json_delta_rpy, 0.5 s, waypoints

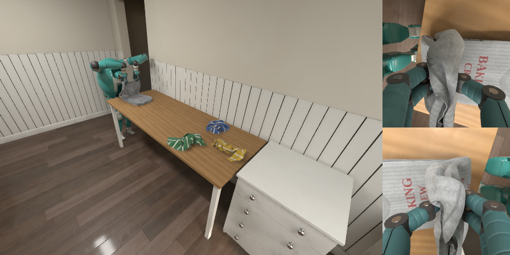R 378 -102 1023, -12 -1 -99, -99 -2 12, 5, tips 0 -12 144, 12 11 145, -12 11 145. L 377 89 1024, -12 -1 -99, 99 2 -12, 3, tips 0 8 143, 12 -12 146, -12 -11 146. Base. Camera 2197 -1381 1666, -44 73 -52, 84 54 5

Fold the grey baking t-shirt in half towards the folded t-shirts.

{"right": {"position": {"x": 43.2, "y": 0.0, "z": -25.1}, "rotation": {"roll": 0.0, "pitch": 2.7, "yaw": 0.0}, "grip": 0.00, "thumb": {"thumb_x": 0.0, "thumb_y": 16.8, "thumb_z": -8.6}, "index": {"index_x": 0.0, "index_y": -12.5, "index_z": -5.8}, "middle": {"middle_x": 0.0, "middle_y": -12.7, "middle_z": -5.5}}, "left": {"position": {"x": 43.2, "y": 1.1, "z": -24.4}, "rotation": {"roll": 0.0, "pitch": 1.9, "yaw": 0.0}, "grip": 0.00, "thumb": {"thumb_x": 0.0, "thumb_y": -15.4, "thumb_z": -8.5}, "index": {"index_x": 0.0, "index_y": 14.3, "index_z": -6.2}, "middle": {"middle_x": 0.0, "middle_y": 13.7, "middle_z": -6.1}}}
